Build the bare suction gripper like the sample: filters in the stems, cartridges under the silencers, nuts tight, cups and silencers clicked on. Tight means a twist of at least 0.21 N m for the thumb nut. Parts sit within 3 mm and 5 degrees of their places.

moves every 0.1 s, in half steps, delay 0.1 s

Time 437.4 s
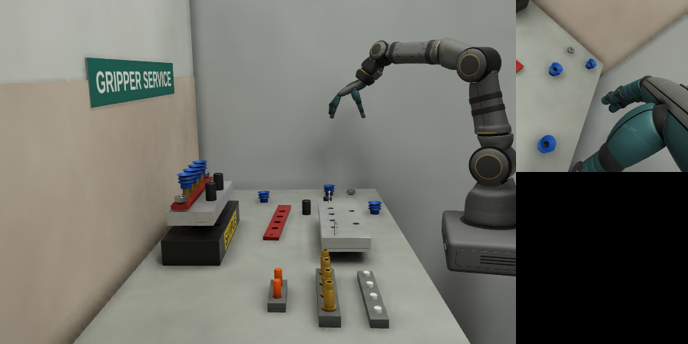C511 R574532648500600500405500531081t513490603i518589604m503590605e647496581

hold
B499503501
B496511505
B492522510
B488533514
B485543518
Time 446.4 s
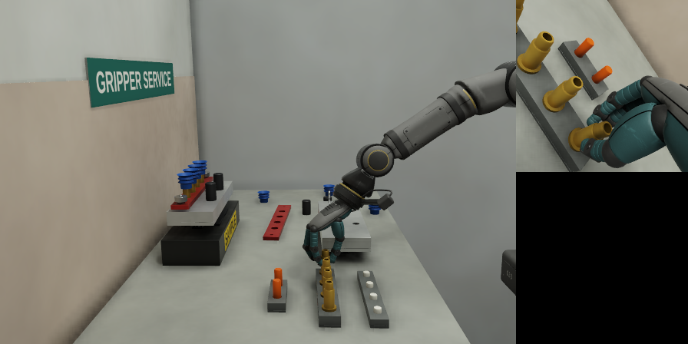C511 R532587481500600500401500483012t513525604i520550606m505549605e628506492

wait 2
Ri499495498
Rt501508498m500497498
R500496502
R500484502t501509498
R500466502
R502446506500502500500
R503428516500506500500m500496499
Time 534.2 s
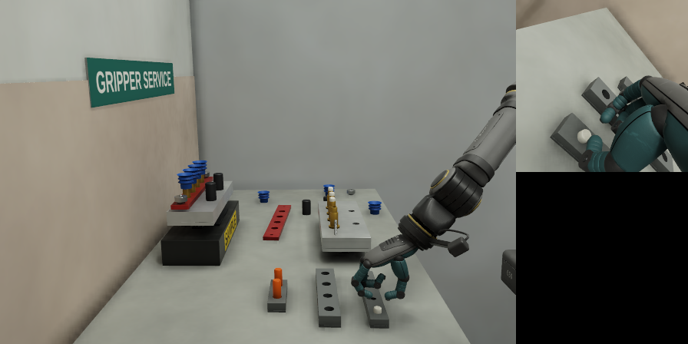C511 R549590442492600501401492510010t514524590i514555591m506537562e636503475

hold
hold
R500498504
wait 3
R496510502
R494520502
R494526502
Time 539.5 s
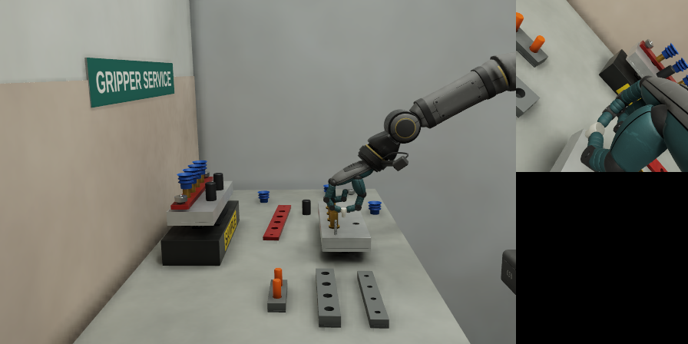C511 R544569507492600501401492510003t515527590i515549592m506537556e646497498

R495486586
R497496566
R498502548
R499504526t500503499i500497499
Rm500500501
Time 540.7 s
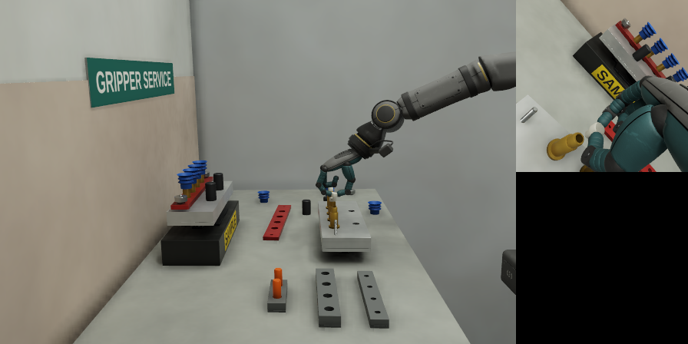C511 R543567524492600501401492510003t515527590i515549592m506537557e644498502

hold
R500500500
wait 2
R500502500
R500506500
R500510502
R500510502
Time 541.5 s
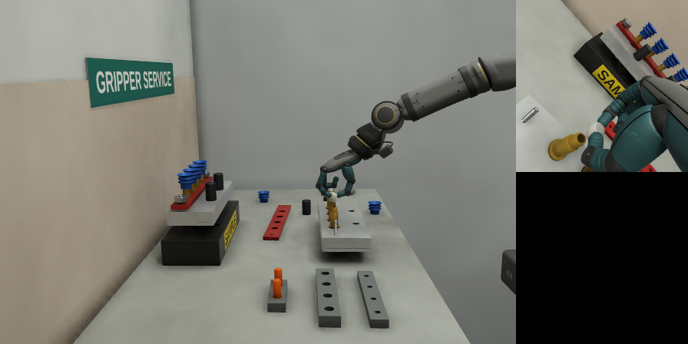C511 R543568524492600501401492510003t515527590i515549592m506537557e644498503

R500510502
R500510500
R500512500
R498512500
R498510500
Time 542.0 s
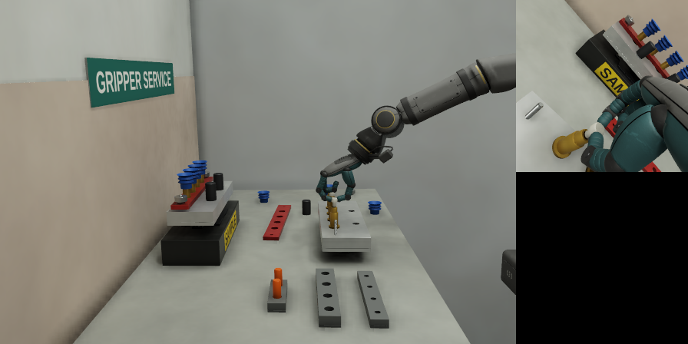C511 R543571524492600501401492510003t515527590i515549592m506537557e643499503

R500510500
R500510500
R500512502
R500510502
hold
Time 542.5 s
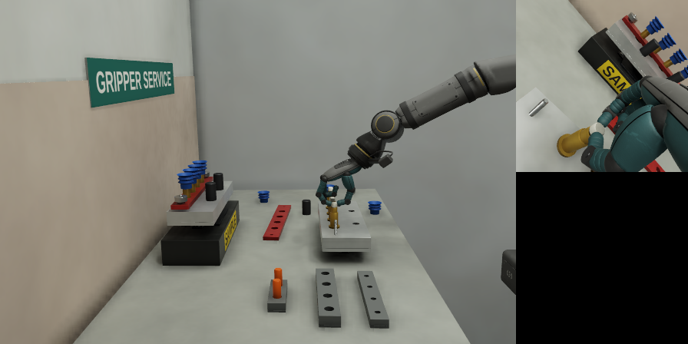C511 R543573524492600501401492510003t515527590i515549592m506537557e642499504

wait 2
R500498500t500501499i500498499
Rt500500501i500499500
Rt500499500i500501500
R498498502t500498500i500502500
Rt500498500i500503500
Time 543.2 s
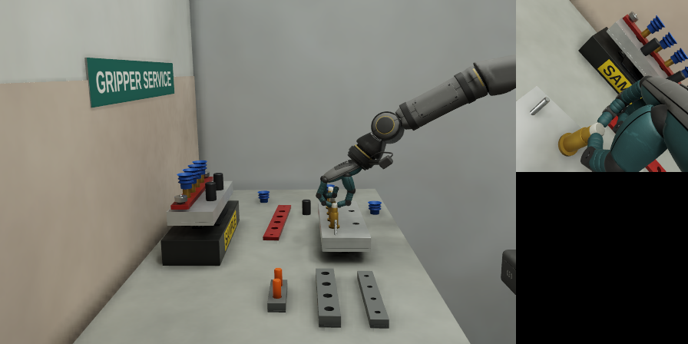C511 R543573524492600501401492510005t514526590i515550593m506537557e643499504

Rt500497500i500503500
R500496500i499505500m500500501
R500492500t500499500i499503499m500500503
R500482500m500500504
R500474500t500501500
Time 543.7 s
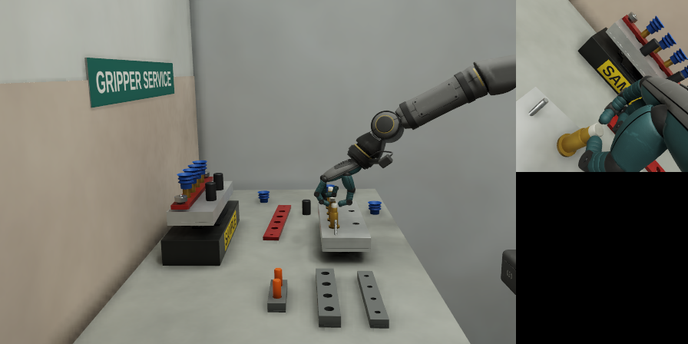C511 R543572524492600501401492510010t514523590i514555592m506537559e643499503

R500478500m499500502
Rm499500502
hold
Rm500500501
hold
hold
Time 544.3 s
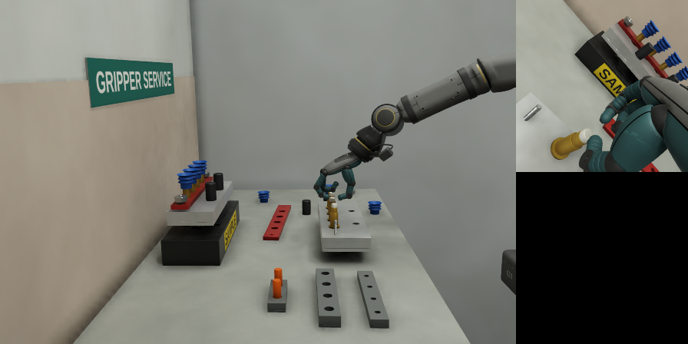C511 R543569524492600501401492510009t514524590i514555592m505537562e644499503

Rt500497504i500503505m500500504
Rt500488511i500514512m499503518
Rt501479514i502525513m499522536
Rt501472510i506529507m500544538
Rt499477503i503518501m501545524
Rt498486499i504509499m501534508
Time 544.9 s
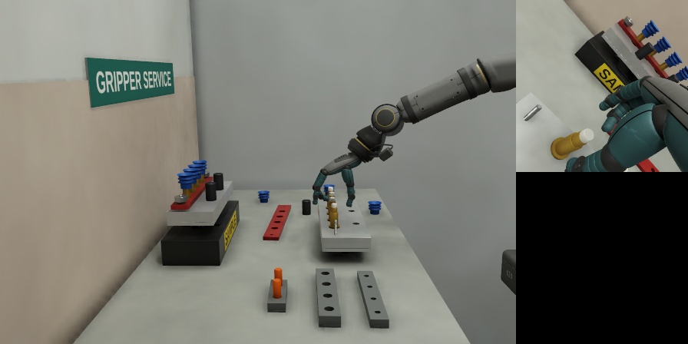C511 R543569524492600501401492510071t515496605i518587605m505572605e644499503

Rt498494498m501517500
Rt499497499
hold
hold
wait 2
R496488496t500503501i500494501m500498500
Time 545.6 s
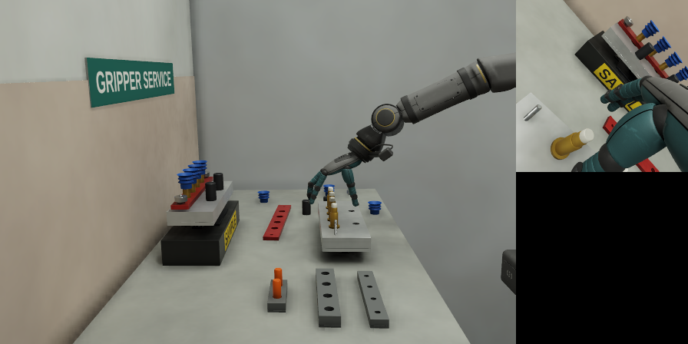C511 R543569524492600501401492510081t513489603i520589604m505589605e644499503

R490474488500500498500t500508501i500489501m500492500
R479470469t500511501i500486501m500488500
R466476449498500496500t500512500i500488500m500488500
R453490424498500496500t500511500i500489500m500488500
R441500410t500512500i500489500m500488500
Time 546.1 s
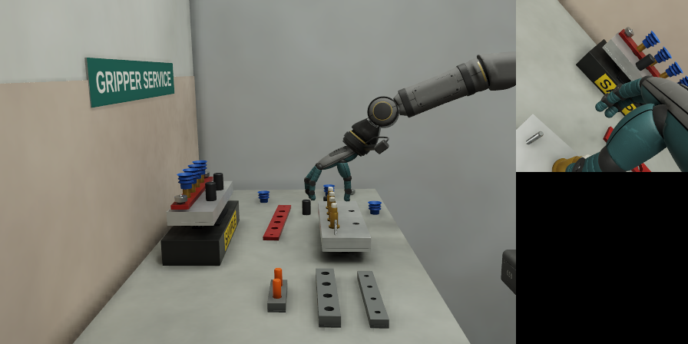C511 R538564515494600500401494510057t513503604i520571605m505575605e641499500

R438514400500500498500t500513500i500494500m500488500
R436522397500500498500t500505500i500495500m500495500
R436530395500500498500t500504500i500497500m500495500
R436534397500500498500t500503500i500497500
R438538400500500498500
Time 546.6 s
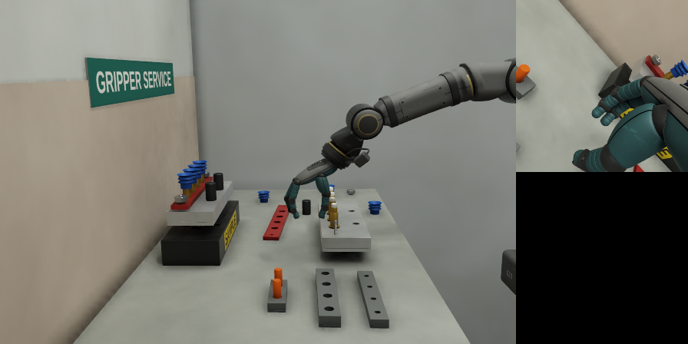C511 R523569492497600500401497510037t513514605i520563606m505563605e627506494

R442540406500500498500t500501500
R449540418498500498500t500502500i500498500m500498500
R457540430498500498500t500501500i500500499m500499500
R468536451i500501500
R479530469500500498500i500501500m500501500
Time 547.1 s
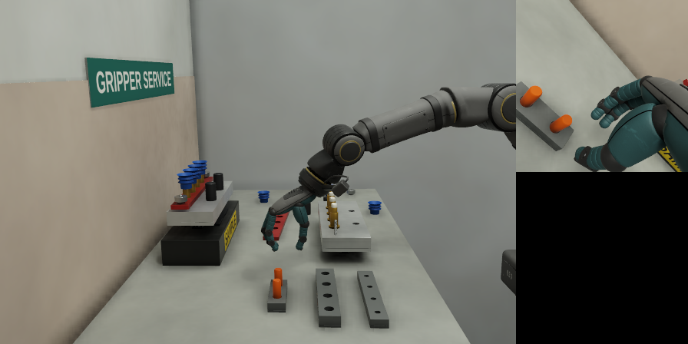C511 R512579473500600500401500510033t513516605i520562605m505562605e615518485

R491518486
R496508496
hold
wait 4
R502498502
hold
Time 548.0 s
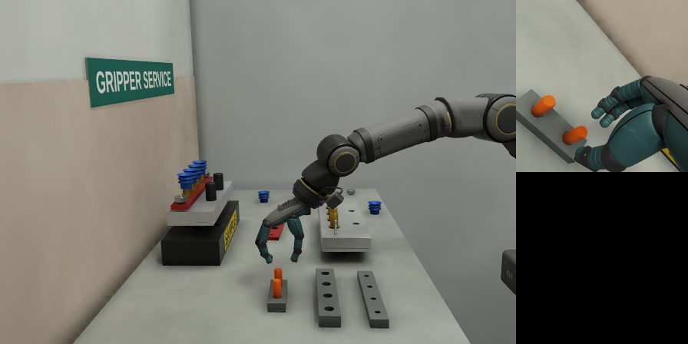C511 R510581471500600500401500510034t513516605i520562605m505562605e613520484

hold
hold
R492502500t500503500i500497500m500497500
R486506497t500505500i500495500m500495500
R488516498t500505500i500495500m500495500
R494522498t500505500i500495500m500494500
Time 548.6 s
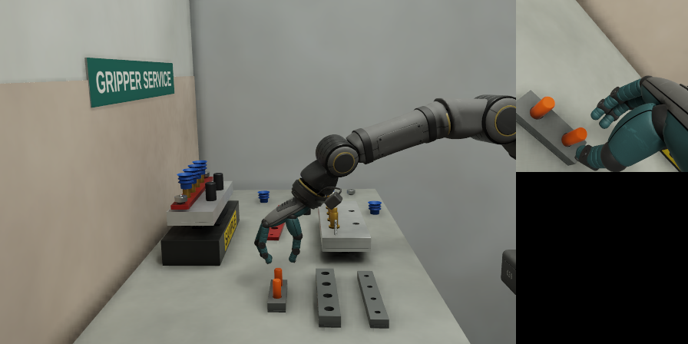C511 R509582471500600500401500510027t513519605i520559605m505559605e611523484

R498528500t499505500i500495500m500495500
R500526502t499504500i500495500m500494500
R500522502t500504500i500495500m500494500
R502516502t500505500i500495500m500494500
Rt500505500i500495500m500494500
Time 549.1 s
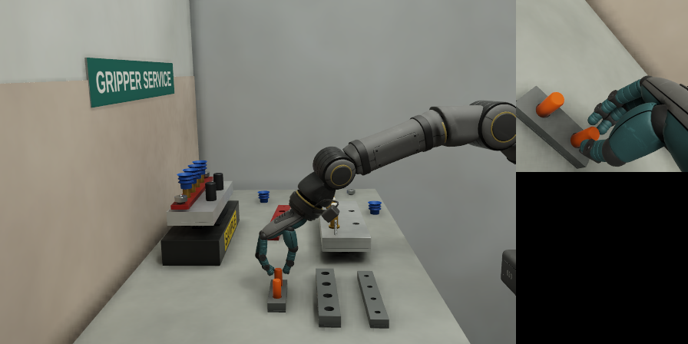C511 R509588471500600500401500510013t513526605i520552605m505551606e611524484

R500502502t500503500i500495500m500494500
Rt500503499i500499499m500498499
Rt501508498i499498499m500497498
Rt501512496i499497498m500496497
Rt501513496i499495498
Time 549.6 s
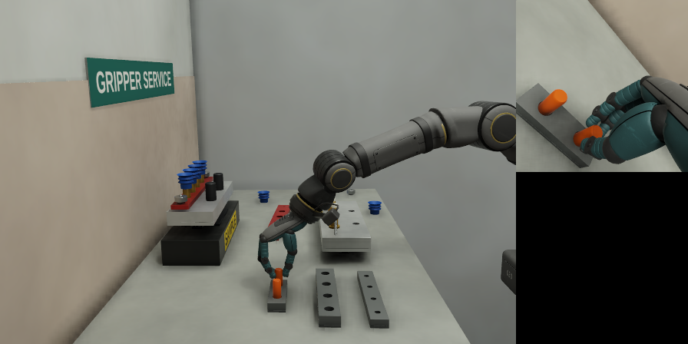C511 R509588471500600500401500510009t513527605i520549605m506548606e610524484

Ri499494498m499494497
R500496502
R500484502
R500468502
R504448504
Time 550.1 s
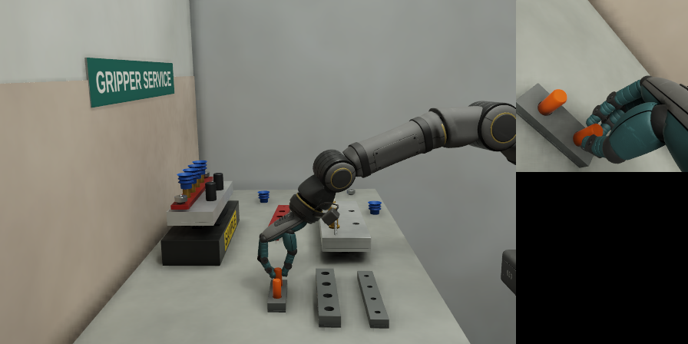C511 R508587471500600500401500510007t513528604i520549605m505547605e611524484

R508432512
R519420531
R530416553
R543422574
R551430586
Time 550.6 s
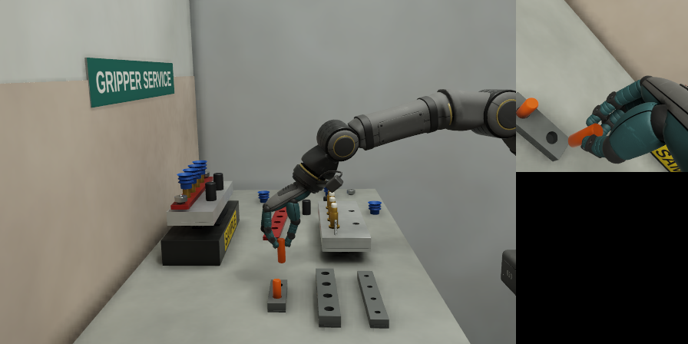C511 R512571477500600500400500510007t513529604i520549605m505547605e618515488

R557442592
R558450598
R558460600
R560466602
R560472604
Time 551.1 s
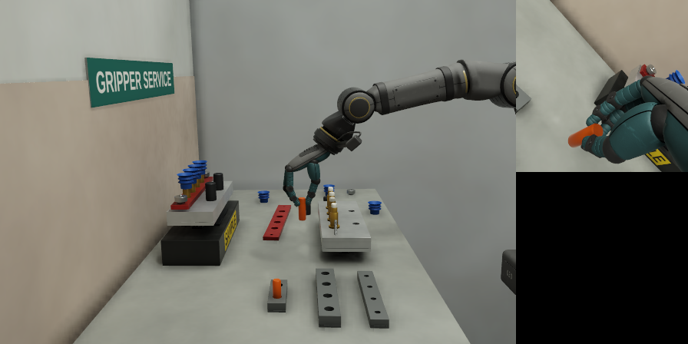C511 R525559499500600500400500510007t513529604i520549605m505547605e631504497

R562476604
R562484604
R562488604
R562494606
R562500606
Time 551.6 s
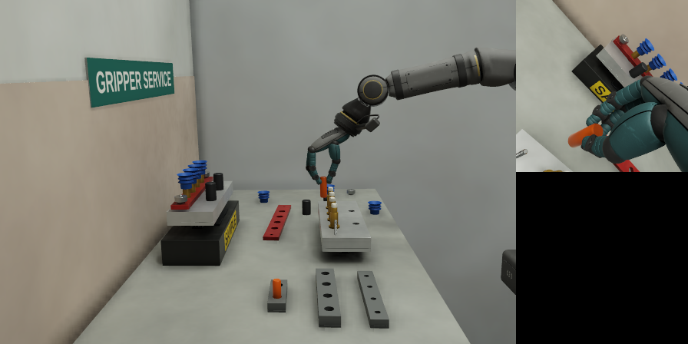C511 R540554523500600500400500510007t513529604i520549605m505547605e642499502

R562510606
R562518604
R558528598
R555540592
R543552574
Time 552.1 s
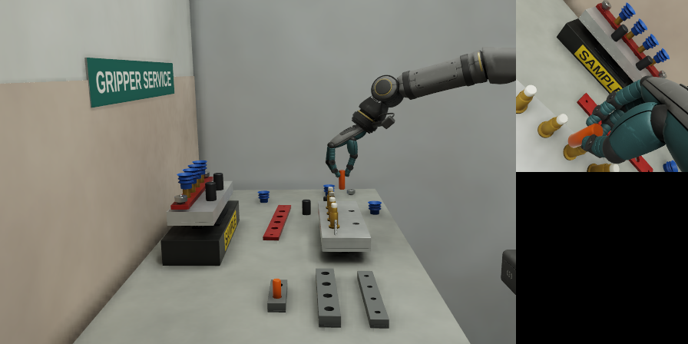C511 R554558546500600500400500510007t513529604i520549605m505547605e646499507

R532558555
R519554533
R509544516
R504526506t500511497i498493498m500496499
hold
